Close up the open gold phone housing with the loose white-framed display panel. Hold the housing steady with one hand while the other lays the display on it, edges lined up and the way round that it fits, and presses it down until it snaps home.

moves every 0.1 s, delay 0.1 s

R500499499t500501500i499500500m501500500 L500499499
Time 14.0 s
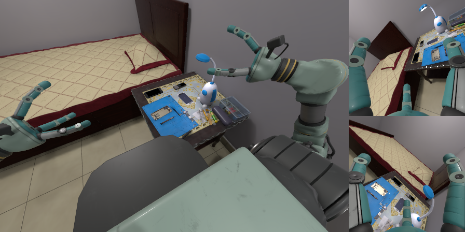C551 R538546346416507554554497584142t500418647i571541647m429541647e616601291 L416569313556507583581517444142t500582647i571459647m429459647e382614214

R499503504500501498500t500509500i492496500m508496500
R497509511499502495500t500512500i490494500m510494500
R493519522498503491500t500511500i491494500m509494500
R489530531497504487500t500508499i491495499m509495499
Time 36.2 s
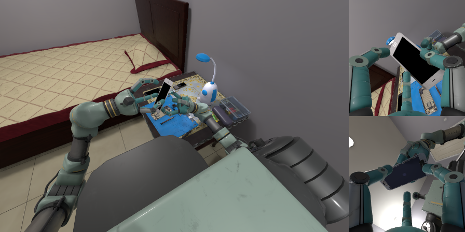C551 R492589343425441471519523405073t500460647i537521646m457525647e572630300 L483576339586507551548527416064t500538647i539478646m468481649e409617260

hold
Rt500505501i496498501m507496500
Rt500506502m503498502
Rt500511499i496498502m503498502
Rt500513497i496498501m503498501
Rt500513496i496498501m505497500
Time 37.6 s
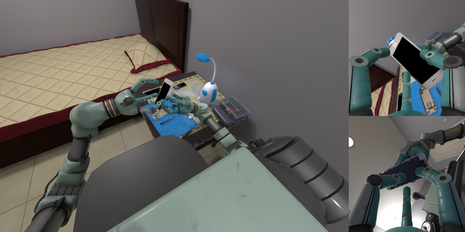C551 R492589343425441471519523405029t500492641i523513648m472516648e572630300 L483576339586507551548527416064t500538647i539478646m468481649e409617260

Rt500508497i495497500m505497500
R503494499501502502500t500508496i495497499m506497499 L497498500500500501500
R509486498502505507500t500508496m506497499 L492496501499500503500
R517474498503510513500t500508496m506496499 L485496503498500505500
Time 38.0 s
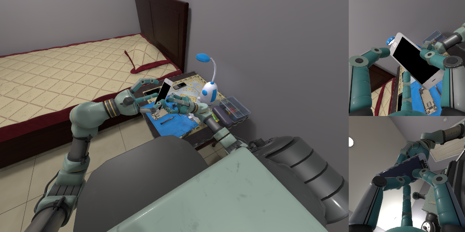C551 R493588343425440471518524405016t500502637i517510647m478513648e572630299 L482576339586507551548527416064t500538647i539478646m468481649e408616261

R525461497504515519500t500508496m506497499 L479497505497500507500
R530453499505519523500t500508495m505497499 L477501507497500509500
R533450500504522524500t500507493 L478508509496500511500
R532453503503525521500t500502497 L481513511496500511500
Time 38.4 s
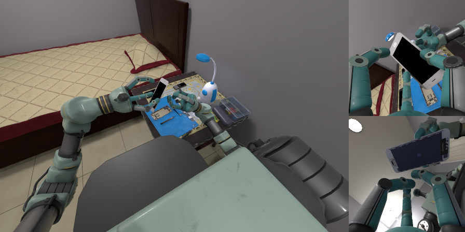C551 R501576343435427480496530405017t500512631i515509647m484509647e568635292 L476576341585516551545528415064t500538647i539478646m468481649e402610262

R529458507500529517500 L483516512496500511500
R525465512497531511500t500499500 L484519512496500511500e490486505
R521471516494533506500t500500499 L486522512496500512500
R516479520492533501500 L487525512496500512500
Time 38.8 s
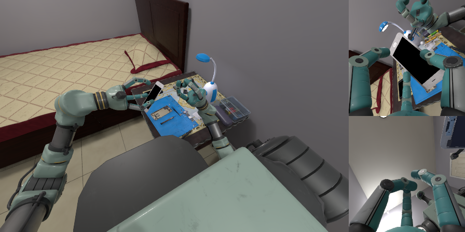C551 R510564346445417495465528410017t500513629i515509647m485509647e564638286 L471581345582527550542530414064t500538647i539478646m468481649e398606264

R511486522490532496500t500501498 L489527513496500512500
R506494525489531491500 L491527514496500511500
R500501526488529487500t500501498 L493527515496500511500
R495508527487527483500t500501498 L494526516496500511500
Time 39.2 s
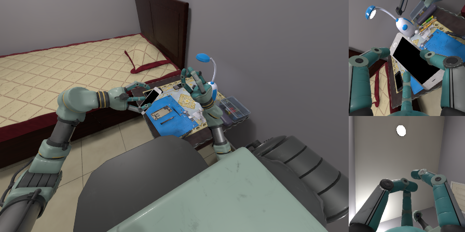C551 R514559354446419523436521426017t500514627i515509647m485509647e562640280 L467591349578540548538531413064t500538647i539478646m468481649e396602265

R490516526486524479500t500501498 L496526517496500512500
R486523524486521476500t500501498 L497525518496500512500
R483529522487517473500t500501498 L499525519496500512500
R480534518488514472500t500500499 L501525520496499512500e512489518
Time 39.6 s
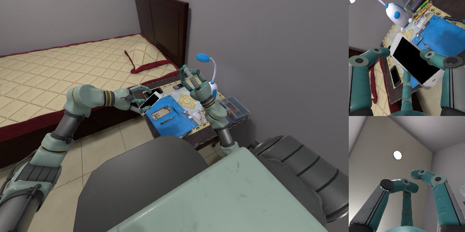C551 R511564364441437550423527443018t500516625i515509647m485509647e576636281 L466600355572552546533532411064t500538647i539478646m468481649e396598269

R479538515489511470500 L502524521496499512500e515489520
R478542512490509468500t500499499 L504524521496500512500
R479545510490507466500 L504523521496500512500
R481547507491505465500t500500499 L505523522496500512500
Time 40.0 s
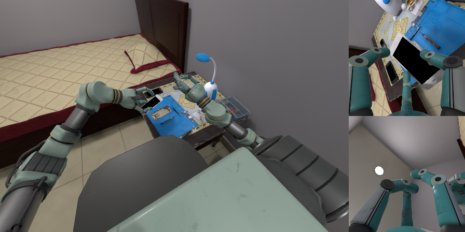C551 R502578370432469566428547448018t500515623i515509647m485509647e603610300 L466610363563564543529532410064t500538647i539478646m468481649e402593277

R484548504492503464500t500501498 L505523522496500511500
R486548501494500464500t500501498 L505522521496499511500
R488547498494498464500t500501498 L505522519496499511500
R490545496495497464500t500501498 L506522517497500510500
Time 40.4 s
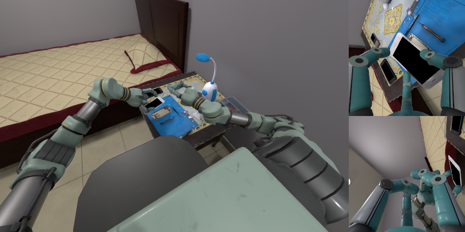C551 R496595372428502570449567446018t500516621i515509646m485509647e606594314 L468619370555574539525531408064t500538647i539478646m468481649e409588284

R494543494496495464500t500501498 L506521515497500509500
R497541493497494464500 L505521513498500507500e520489514
R499539492498492465500 L505520510498499506500e519492512
R501536492499492465500t500500501 L505519507499500505500
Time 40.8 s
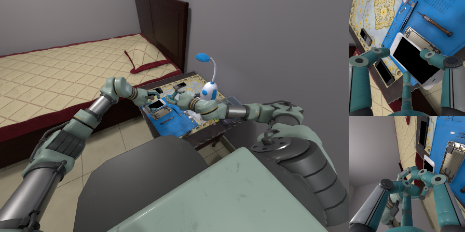C551 R494610370432533566481579441019t500517619i515509646m485509647e603586322 L469626375547580537522530407064t500538647i539478646m468481649e415585289

R505532492500491465500 L506518504499500504500
R509529493500490466500t500500502 L505518502
R512526493501490466500t500500502 L506517500
R510526496501491470500t500500502 L505515498
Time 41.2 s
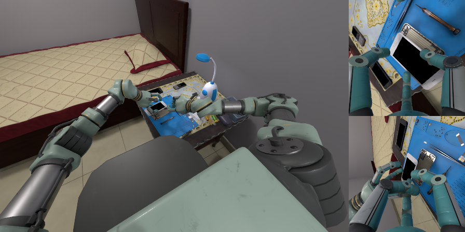C551 R497622368444558560518579441019t500517620i515509646m485509647e599582328 L471633377544583536521529407064t500538647i539478646m468481649e420586290

R505528500501493476500t500500502 L505512498
R498530506500496485500t500499503 L503508498
R493532510500498492500t500499503
R491530511t500499503
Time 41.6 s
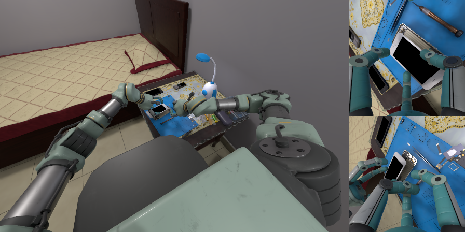C551 R498632369456570556542571444019t500517623i515509646m485509647e593585331 L472637377544583536521529407064t500538647i539478646m468481649e421587290

R491525510
R493517507t500500499
R496509504
hold
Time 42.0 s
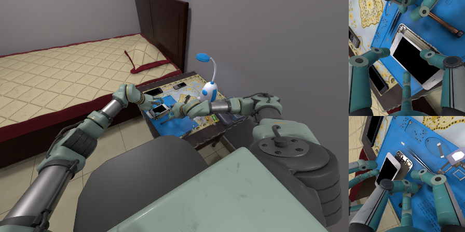C551 R496641372457571556543571444018t500516625i515509646m485509647e590588331 L473638377544583536521529407064t500538647i539478646m468481649e421587290

Rt500499499
hold
hold
R496502500t500500499
R493506501500501500500t500501498
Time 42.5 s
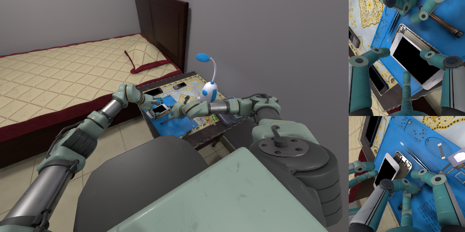C551 R496641372457571556543571444018t500515623i515509646m485509647e590589331 L473638377544583536521529407064t500538647i539478646m468481649e421588290

R491507503
R493504505t500501498
R495501505t500501498
hold
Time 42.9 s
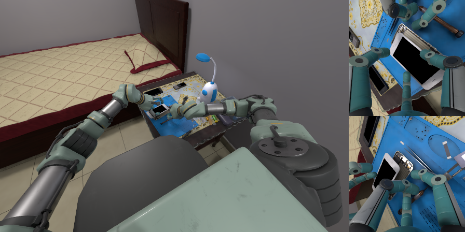C551 R493644374457571556543571443019t500517621i515509646m485509647e587591332 L473638377544583536521529407064t500538647i539478646m468481649e421587290

R498499501
hold
Rt500500501
hold
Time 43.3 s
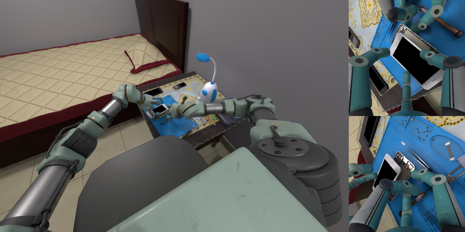C551 R493644374457571556543571443019t500517620i515509646m485509647e586591332 L473638377544583536521529407064t500538647i539478646m468481649e421587290

Rt500500502
Rt500500502
Rt500499503 L504500498
Rt500499503 L510502498
Rt500499503 L515504498500501499500
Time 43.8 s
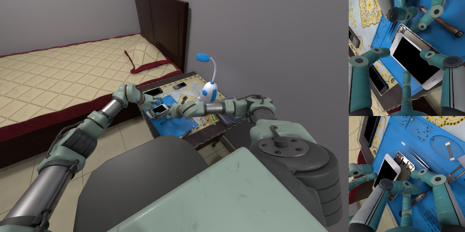C551 R493644374457571556542571443019t500517623i515509646m485509647e586591332 L473638376544583536521529407064t500538647i539478646m468481649e422588290

L515505499
Rt500500499 L511505499
L507503498
L503501498
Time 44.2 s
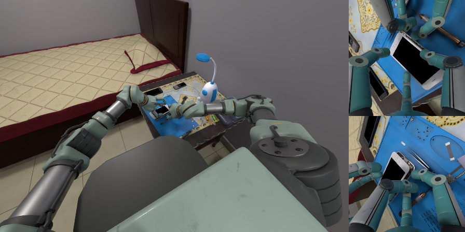C551 R493644374457571556542571443018t500516625i515509646m485509647e586591332 L477640376545582535520529406064t500538647i539478646m468481649e424589290

Rt500499499 L501500498
hold
hold
Rt500500498
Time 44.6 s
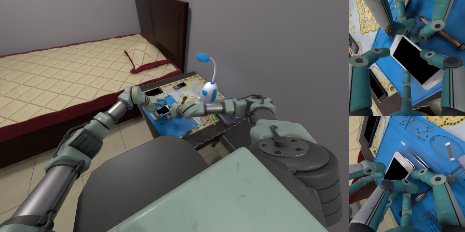C551 R493644374457571556542571443018t500516623i515509646m485509647e586591332 L478641376545582535520529407064t500538647i539478646m468481649e425589290

Rt500501498
Rt500501498
Rt500501498
Rt500501498
hold
L499498499
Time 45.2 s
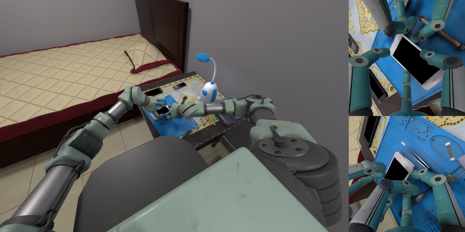C551 R493644374457571556542571443019t500517620i515509646m485509647e586591332 L478641376545582535520529407064t500538647i539478646m468481649e425589290

Rt500500501
hold
Rt500500502
Rt500500502
Rt500500502
Rt500499503
Rt500499503 Lt500510500m493496500
Rt500499503
Lt500511500
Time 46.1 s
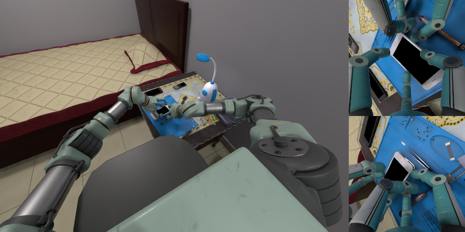C551 R493644374457571556542571443018t500517624i515509646m485509647e586591332 L478640376545582535520529407065t500539647i539478646m467481649e425589290

Rt500501498 Lt500504500m497498499
Rt500500498 Lt500499500
Lt500497500m500500499
Lt500497500m500500499
Rt500499499
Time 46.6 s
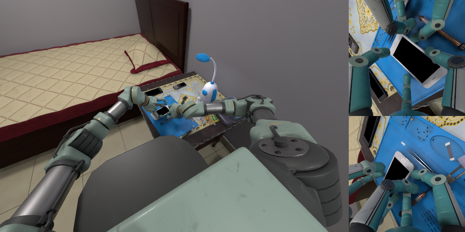C551 R493644374457571556542571443018t500516624i515509646m485509647e586591332 L478640376545582535520529407074t500546647i539478646m461478648e425589290

Lm500500499
hold
Rt500500498
Rt500501498
Rt500501498
Rt500501497
Rt500501498
hold
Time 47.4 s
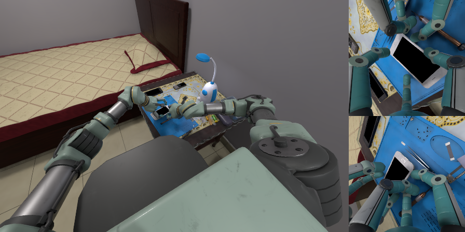C551 R493644374457571556542571443019t500517619i515509646m485509647e586591332 L478640376545582535520529407074t500546647i539478646m461478647e425589290

L500496499
Rt500500501 L500493499
Rt500500502 L500490499
Rt500500502 L499490499
Rt500500502
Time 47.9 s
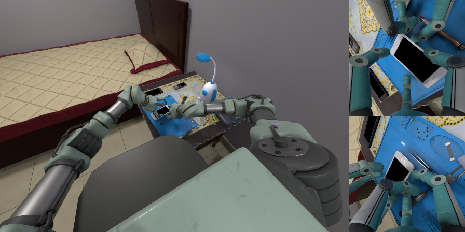C551 R493644374457571556542571443019t500517620i515509646m485509647e586591332 L478639376545582535520529407074t500546647i539478646m461478647e424588290

Rt500500502
Rt500499503
Rt500499503
Rt500499504
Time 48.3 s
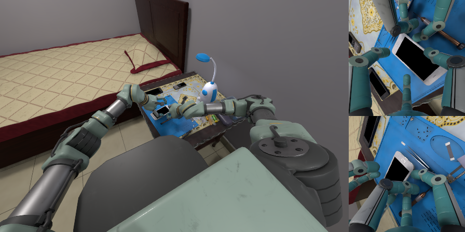C551 R493644374457571556542571443019t500517624i515509646m485509647e586591332 L478638376545582535520529407074t500546647i539478646m461478647e424588290

L500498498500500501500t500495500i496502500m504502500
Rt500500499 L501499499499500502500t500488500i490506500m510506500
L502500499498501503500t500488500i490506500m510506500
L503501500498501503500t500487500i490506500m511506500
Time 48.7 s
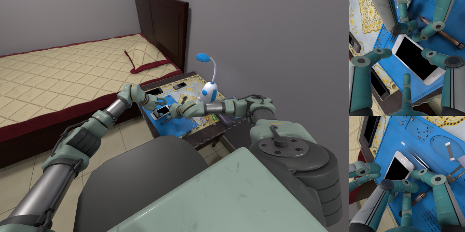C551 R493644374457571556542571443018t500516625i515509646m485509647e586591332 L478638376543583534520529406057t500536647i532482647m468482647e425587291

Rt500499499 L502502500498501503500t500495500i493504500m507504500
L502501500497500503500t500495498i495503498m506503498
L503501500497500504500t500496500i498501500m503502500
Rt500500499 L503501500497500504500t500497499i498501499m502501499
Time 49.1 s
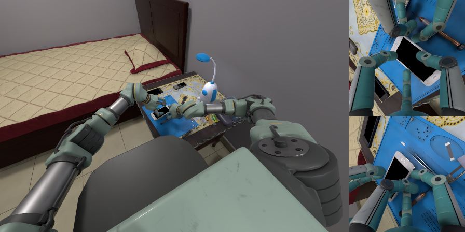C551 R493644374457571556542571443018t500515624i515509646m485509647e586591332 L479639377541586532518526405040t500528646i525486646m476486646e428585293

Rt500501498 L502502500497500504500t500494498i493504498m507504498
L503502500497501503500t500499500i499500500m499500500
Rt500501498 L502501500497501503500t500496499i496502499m505503499
Rt500501498 L502502500t500501502i501500502m499499502
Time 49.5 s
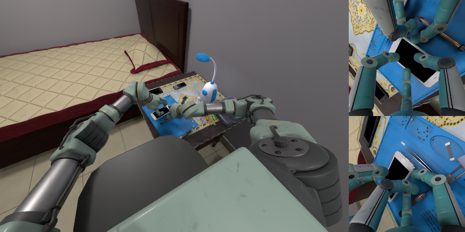C551 R493644374457571556542571443018t500516621i515509646m485509647e586591332 L480640377537588528516524404034t500525646i522487645m478488645e432583295

Rt500501498 L501503499t500498499i497502499m504502499
L500505499t500502501i501500501m498499501
L500505498
Rt500500501 Le503498501
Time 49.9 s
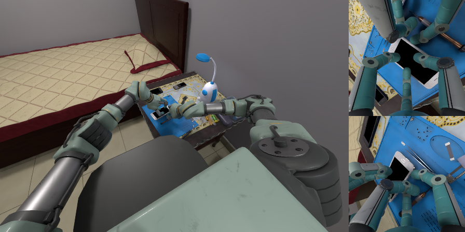C551 R493644374457571556542571443019t500518619i515509646m485509647e586591332 L480642377536589527516523404033t500525646i521488646m479488646e434582295

Rt500500502 L499501498500501500500
L499500498500502501500e501491502
Rt500499502m499498499 L498500498t500502501e500491502
Rt500499503 Le500492502
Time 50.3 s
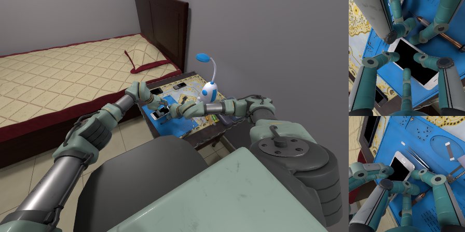C551 R493644375457571556542571443019t500518621i515509646m485509647e586591332 L480642377536589527514523404033t500524646i522488646m478487646e434581295

Rt500499503m499497499 L498500498
Rt500499503 Lt500503501
Rm502496500
Rt500500499m503496500 Lt500504502
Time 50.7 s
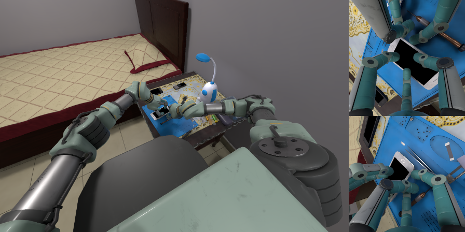C551 R493644374457571556543571443019t500516625i515509646m484508647e586591332 L480642377536589526514523404033t500524646i522488646m478487646e433579296

Rt500501498m504497500
Rm504497499
Rt500500499m504497498 L500500498t500505502
Rt500499500m503498498 L500501497
Rm500500498
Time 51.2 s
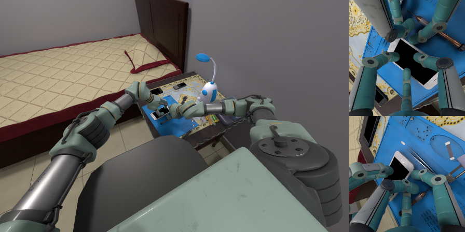C551 R493644374457571556543571443018t500517623i515509646m486508647e586591332 L480642377536589526514523404033t500524647i522488646m478487646e433579296

Rt500500499m498500499 L500504497t500505501
R499498500m497500499 L500506498t500506501
R499498500t500500498 L500509498
Rt500500498i499499500m498498500 L500511498e506500501
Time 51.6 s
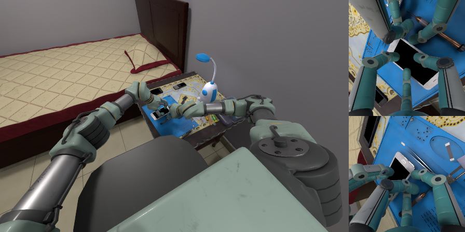C551 R493644375458571557543571443020t500516622i515509647m484510646e586591332 L480643377536589526514523404033t500524646i522488646m479487646e433579296

Rt500501498i499498500m500496500 L500513498m499500501e506498502
Ri498497500m502494500 L500515499t500505502i499500500m499501501e507497501
Ri498496500m502494500 L499516499t500499501i494503498m504504499e507500501
Rt500500501i498497499m501494500 L499516499501500500500t500494499i488507495m509508496e505502500
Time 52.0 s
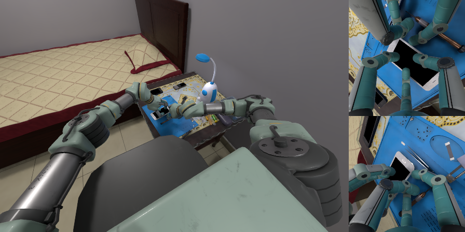C551 R492644375457571556543571443020t500517620i516510648m484509647e586591333 L480644377537589526514523404029t500521644i521488646m482487645e434577298

Rm500495500 Lt500493498i485508493m511510494
Rt500500502 Lt500499501i492505497m505506498
Rt500500502i499497499m501498500 Lt500507505i500500501m497501502
Rt500499503 Lt500511507i506497504m492497505
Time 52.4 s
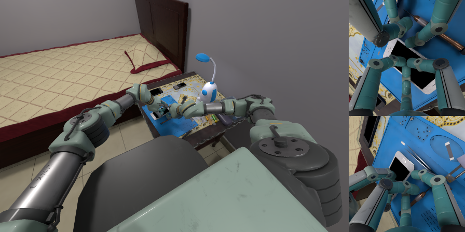C551 R492644375457571556543571443018t500517622i515510647m485505647e586591333 L480646377537589527514523404002t500509638i509495641m493495640e434576298

Rt500499503m501498500 Lt500513507i507496503m490496505
Rt500499504 Lt500513507i506496502m489495505
Lt500513507i505497501m489495505
Rt500501499 Lt500513507i504498501m489495505
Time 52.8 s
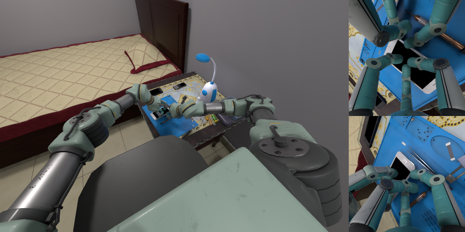C551 R492644375457571556542571444015t500516627i514507647m486503647e586591333 L480645378537589527514524404011t500510639i517490645m491493641e434576298

Rt500500499 Lm489495505
R500500500t500498500 Lt500514507i502499501
Rt500498500 Li502499501
Lm489496505
Rt500500499
Rt500501498
Rt500501498
Rt500501498 L500509497499500500500
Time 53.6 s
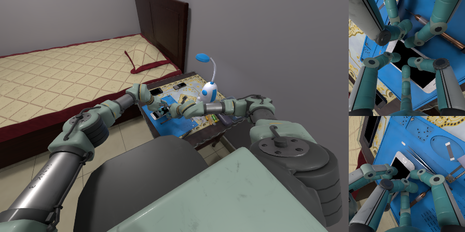C551 R492644375457571556542571443015t500516624i514507647m485503647e586591333 L480645378537589528514524404015t500511640i520489646m490492641e434576298

Rt500501498 L500511496e506504500
Rt500501498 L500512496e507501501
Rt500501498 Le506501501
R500500499t500501499
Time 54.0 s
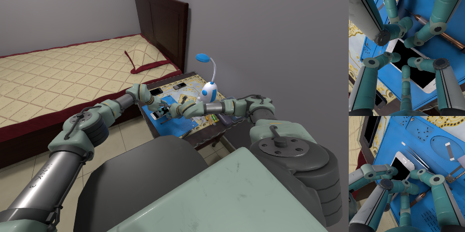C551 R492644375457571557542571444016t500517621i514507647m486503647e586591333 L480645378537589527514524404015t500510639i520489646m490492641e434575298

Rt500500501 L499507497
L499502497
Rt500499502 L499498496
Rt500499502 L500494496
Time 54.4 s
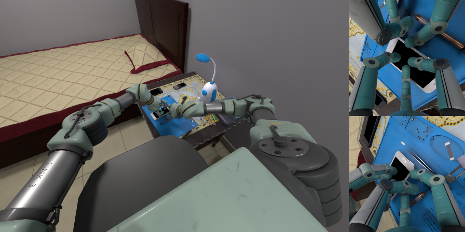C551 R492644375457571556542571443016t500517622i514507647m486502647e586591333 L480645378537589527514524404018t500513641i520489646m488491642e434574298

Rt500499503 L500492496
L500491497
Rt500501498 L500490498
Rt500500498 L500489499t500504502i502499501m497499501
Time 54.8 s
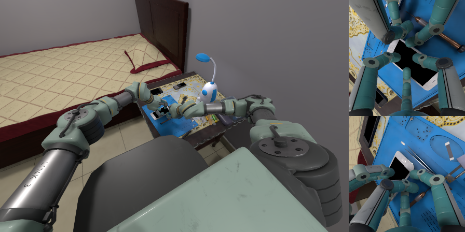C551 R493644375457571556542571443015t500516625i514507647m486502647e586591332 L480642377536589527514523404030t500523646i520489646m480489646e432572298

L500490499t500502501m498499501
Rt500500498 Lt500501500
Rt500501498
Rt500500498 L499498498
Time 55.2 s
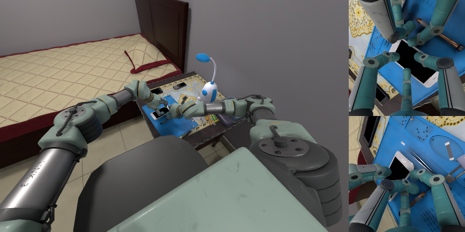C551 R493644375457571556542571443015t500517622i514507647m486502647e586591332 L480640377537589527514523404034t500525647i522488647m478488647e432570298

hold
hold
Rt500500498
Rt500499500i497499500m503502500 Lt500501500i501499500
R500496499t500479521i502502500m498506500 L500494499t500509500i508495500m492495500
